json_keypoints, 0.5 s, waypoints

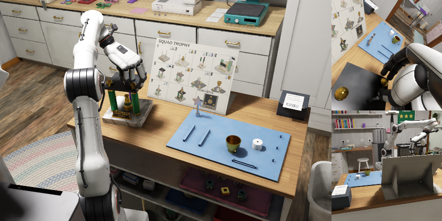R 622 50 976, 0 -1 -100, -26 -96 0, 34, tips 19 39 176, 34 94 178, 8 93 178, -14 60 85, -32 58 77. Base. Camera -438 -347 1650, 78 19 -59, 20 -98 -5
{"arm": {"points": [621.9, 50.7, 1096.3, 629.4, 76.0, 976.2, 615.1, 24.0, 976.4], "thumb": [19.3, 38.6, 176.1], "index": [34.2, 94.4, 177.8], "middle": [8.4, 93.3, 177.6], "ring": [-14.4, 59.6, 84.5], "little": [-31.8, 58.0, 77.0]}, "base": [0.0, 0.0, 0.000]}

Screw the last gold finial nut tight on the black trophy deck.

{"arm": {"points": [619.4, 50.1, 1108.3, 627.3, 75.5, 988.2, 613.3, 23.7, 988.3], "thumb": [19.8, 37.8, 176.1], "index": [34.1, 95.1, 177.8], "middle": [8.1, 93.1, 177.6], "ring": [-14.3, 57.7, 92.9], "little": [-30.5, 55.9, 84.3]}, "base": [0.3, 0.1, 0.000]}
